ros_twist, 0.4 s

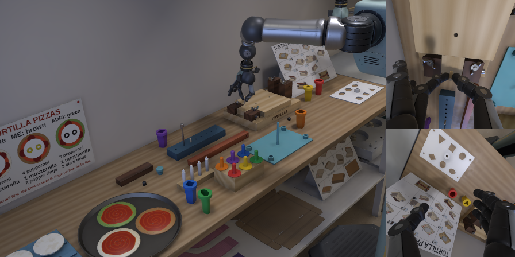R 473 -353 321, 0 0 -100, -64 77 0, 90, tips 0 -54 145, 23 53 146, 0 53 146, -23 53 147. L 613 200 132, 9 2 -100, -100 1 -9, 3, tips 0 12 145, 23 -89 140, 0 -9 147, -23 -79 145. Base. Camera -619 1546 949, 68 -56 -47, -66 -74 -8

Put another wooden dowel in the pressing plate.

right_twist: {linear: {x: 0.000, y: -0.002, z: -0.001}, angular: {x: 0.00, y: 0.00, z: 0.00}}
right_gripper: {position: 0.090}
right_thumb: {thumb_x: 0.000, thumb_y: 0.000, thumb_z: 0.000}
right_index: {index_x: 0.000, index_y: 0.000, index_z: 0.000}
right_middle: {middle_x: 0.000, middle_y: 0.000, middle_z: 0.000}
right_ring: {ring_x: 0.000, ring_y: 0.000, ring_z: 0.000}
left_twist: {linear: {x: -0.007, y: -0.237, z: 0.012}, angular: {x: 0.03, y: -0.03, z: -0.02}}
left_gripper: {position: 0.000}
left_thumb: {thumb_x: 0.000, thumb_y: 0.000, thumb_z: 0.000}
left_index: {index_x: 0.000, index_y: 0.000, index_z: 0.000}
left_middle: {middle_x: 0.000, middle_y: 0.000, middle_z: 0.000}
left_ring: {ring_x: 0.000, ring_y: 0.000, ring_z: 0.000}
cmd_vel: {linear: {x: 0.000, y: 0.000}, angular: {z: 0.000}}
